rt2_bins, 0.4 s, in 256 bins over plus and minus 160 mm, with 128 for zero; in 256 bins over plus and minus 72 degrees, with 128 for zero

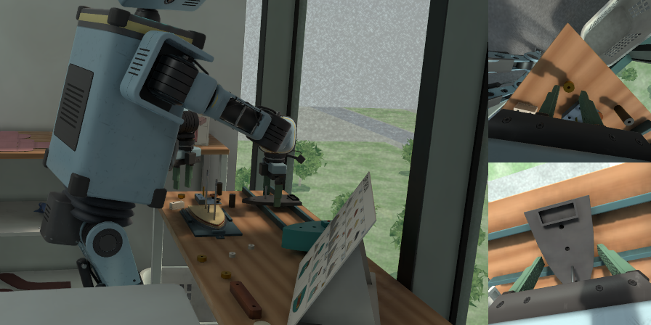R 497 53 834, 0 1 -100, -21 -98 -1, 101. L 263 234 847, 0 1 -100, 95 30 1, 38. Base. Camera -567 -1698 1394, 47 86 -21, 88 -47 6

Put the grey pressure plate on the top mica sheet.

0 127 128 129 127 127 128 78 128 128 128 128 128 128 167 128 128 128
